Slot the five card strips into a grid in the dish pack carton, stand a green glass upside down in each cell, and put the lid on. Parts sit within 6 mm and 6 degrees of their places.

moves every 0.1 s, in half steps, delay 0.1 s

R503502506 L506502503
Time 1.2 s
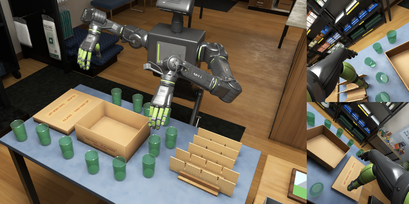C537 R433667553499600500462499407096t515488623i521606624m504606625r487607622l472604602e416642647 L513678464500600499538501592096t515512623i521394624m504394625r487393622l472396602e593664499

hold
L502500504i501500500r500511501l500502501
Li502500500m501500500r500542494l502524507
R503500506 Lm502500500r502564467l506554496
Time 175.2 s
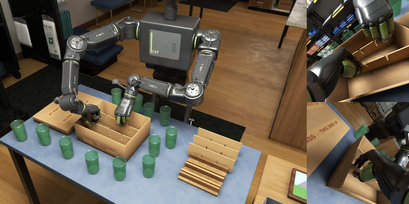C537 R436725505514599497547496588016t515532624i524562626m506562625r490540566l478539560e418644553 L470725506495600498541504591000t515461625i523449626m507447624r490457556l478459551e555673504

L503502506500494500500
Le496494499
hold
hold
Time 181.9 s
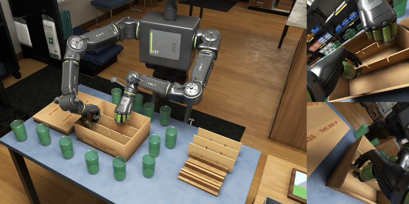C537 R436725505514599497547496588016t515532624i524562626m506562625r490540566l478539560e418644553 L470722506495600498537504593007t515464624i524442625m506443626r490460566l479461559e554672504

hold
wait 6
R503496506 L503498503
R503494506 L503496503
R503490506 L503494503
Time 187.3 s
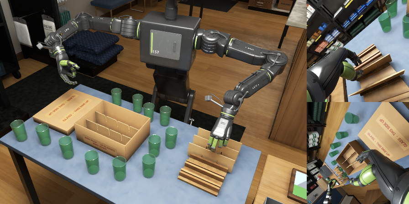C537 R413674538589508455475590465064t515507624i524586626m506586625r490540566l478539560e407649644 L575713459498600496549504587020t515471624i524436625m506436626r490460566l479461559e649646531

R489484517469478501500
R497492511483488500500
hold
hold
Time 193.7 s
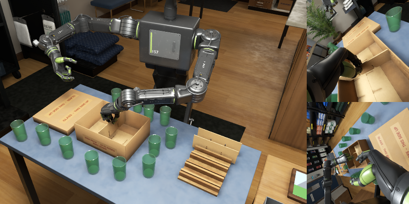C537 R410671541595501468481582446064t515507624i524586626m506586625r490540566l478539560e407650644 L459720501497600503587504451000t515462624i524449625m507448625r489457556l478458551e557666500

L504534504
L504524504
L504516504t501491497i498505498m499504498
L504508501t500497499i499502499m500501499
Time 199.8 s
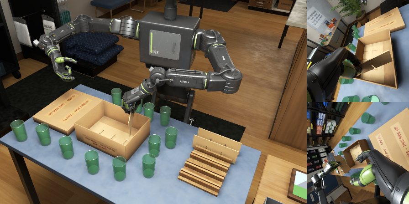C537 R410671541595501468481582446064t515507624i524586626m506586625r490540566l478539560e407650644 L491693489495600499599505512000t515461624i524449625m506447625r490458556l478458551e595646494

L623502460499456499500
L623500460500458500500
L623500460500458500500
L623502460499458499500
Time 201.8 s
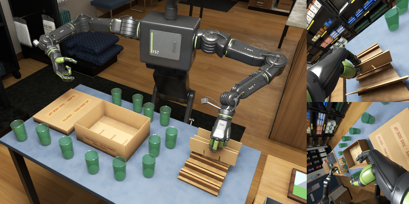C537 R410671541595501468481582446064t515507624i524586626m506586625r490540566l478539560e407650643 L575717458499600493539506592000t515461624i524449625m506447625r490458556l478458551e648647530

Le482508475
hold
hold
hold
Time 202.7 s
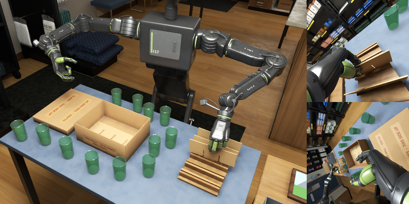C537 R410671541595501468481582446064t515507624i524586626m506586625r490540566l478539560e407650643 L575717459500600493539507592000t515461624i524449625m506447625r490458556l478458551e647647529

L499504507500502497500
L500508506
L502512504
L503514503
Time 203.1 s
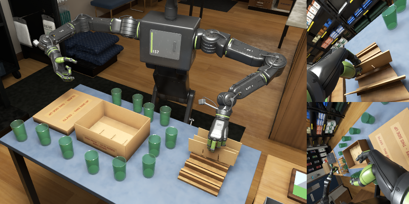C537 R410671541595501468481582446064t515507624i524586626m506586625r490540566l478539560e407650643 L574717459502600492540506591000t515461624i524449625m506447625r490458556l478458551e647647528

L503514503
L503514503
L502514504
L502514504
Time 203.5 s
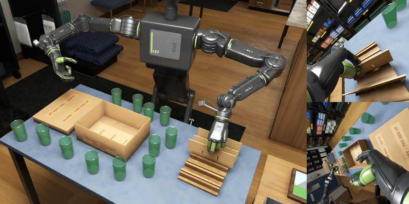C537 R410671541595501468481582446064t515507624i524586626m506586625r490540566l478539560e407650643 L574720459502600493540506591000t515461624i524449625m506447625r490458556l478458551e646648528

R503500503 L502500504
L502500504501500501500t501490496r500499499
hold
hold
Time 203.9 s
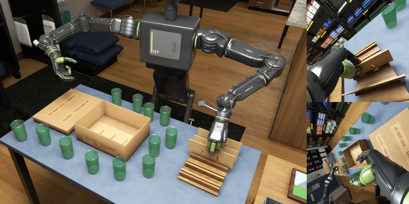C537 R410671541595501468481582446064t515507624i524586626m506586625r490540566l478539560e407650643 L574720459501600493540506591000t515461624i524449625m506447625r490457556l478458551e646648528

hold
hold
L504498504500500503500
L504492504503500506500
L504488501504500507500
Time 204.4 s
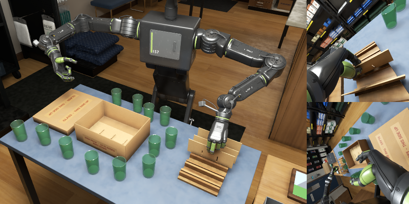C537 R410671541595501468481582446064t515507624i524586626m506586625r490540566l478539560e407650643 L574719459500600493540506591000t514462624i524449625m506447625r490457556l478458551e647648529

L506484500504500507500
L504486501503500506500
L503490503502500504500
hold
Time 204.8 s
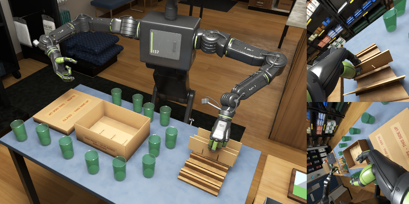C537 R410671541595501468481582446064t515507624i524586626m506586625r490540566l478539560e407650643 L574716459496600496540505592000t514462624i524449625m506447625r490457556l478458551e648646530

hold
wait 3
L502504504
hold
hold
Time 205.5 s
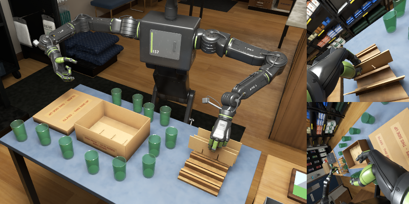C537 R410671541595501468481582446064t515507624i524586626m506586625r490540566l478539560e407650643 L574716459495600497540505591000t514462624i524449625m506447625r490457556l478458551e648646530

L500502503
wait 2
L502502504499498499500
L502504504497498497500
L499506504494500494500
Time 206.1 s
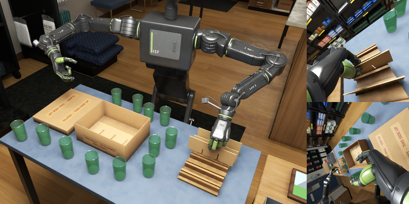C537 R410671541595501468481582446064t515507624i524586626m506586625r490540566l478539560e407650643 L574716459496600496539506592000t514462624i524449625m506447625r490457556l478458551e648646530

L499508504493500493500
L499508504493500493500
L500508503493500493500t501490497
L500510503494500494500
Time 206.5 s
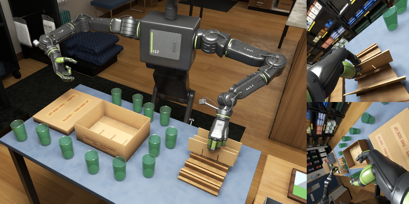C537 R410671541595501468481582446064t515507624i524586626m506586625r490540566l478539560e407650643 L574717459501599490540509591000t514462624i524449625m506447625r490457556l478458551e647648529

L502512504
L502512504499498499500
L503512503
L503514503
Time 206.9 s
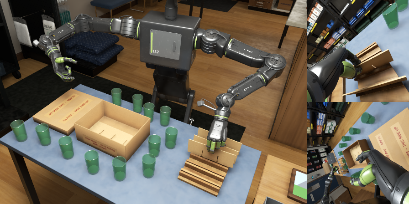C537 R410671541595501468481582446064t515507624i524586626m506586625r490540566l478539560e407650643 L574719459503599489539509592000t514462624i524449625m506447625r490457556l478458551e647648529

L503514503
L500502503
L502500504
hold
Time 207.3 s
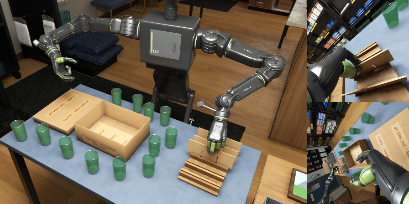C537 R410671541595501468481582446064t515507624i524586626m506586625r490540566l478539560e407650643 L574720459503599489539509592000t514462624i524449625m506447625r490457556l478458551e646649528

hold
hold
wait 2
L503500503
L504496501500500503500
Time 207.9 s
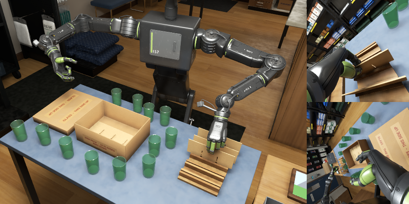C537 R410671541595501468481582446064t515507624i524586626m506586625r490540566l478539560e407650643 L574720459503599489539509592000t514462624i524449625m506447625r490457556l478458551e646649528

L504492501503500506500
L506488503504500507500
L506490503504500507500
L504494501503500506500
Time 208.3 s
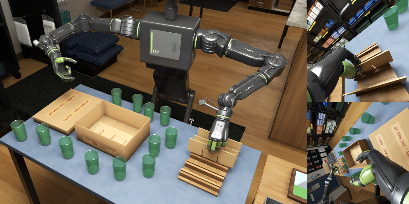C537 R410671541595501468481582446064t515507624i524586626m506586625r490540566l478539560e407650643 L574717459498600492539508592000t514462624i524449625m506447625r490457556l478458551e648647530

hold
L502500504
hold
hold
hold
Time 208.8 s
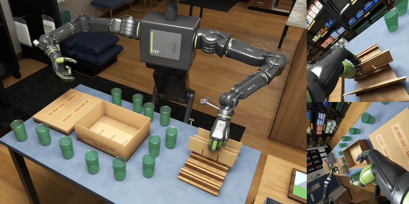C537 R410671541595501468481582446064t515507624i524586626m506586625r490540566l478539560e407650643 L574716459497600492539508592000t514462624i524449625m506447625r490457556l478458551e648647530

L502502504499500499500
L502504504498500496500
L500506506496500493500
L500506506495500490500
L500508506497500492500
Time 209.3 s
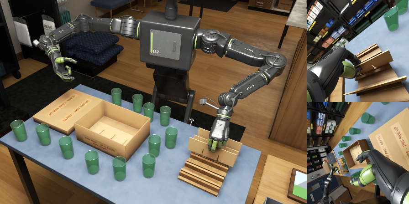C537 R410671541595501468481582446064t515507624i524586626m506586625r490540566l478539560e407650643 L574717459500600490539509592000t514462624i524449625m506447625r490457556l478458551e648647530

L502510504497500494500
L502512504
L502512504
L503514503
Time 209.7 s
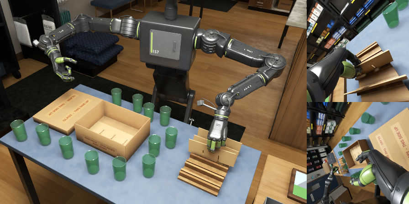C537 R410671541595501468481582446064t515507624i524586626m506586625r490540566l478539560e407650643 L574719459505599488539509591000t514462624i524449625m506447625r490457556l478458551e647649529

L503514503
L502514504
L502514504t502490497
L503514503501500501500
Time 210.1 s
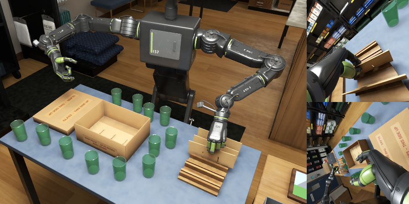C537 R410671541595501468481582446064t515507624i524586626m506586625r490540566l478539560e407650643 L574721459504599488539509591000t514462624i524449625m506447625r490457556l478458551e646649528

L506514503502500504500
L502500504500500500500
L502500504
hold
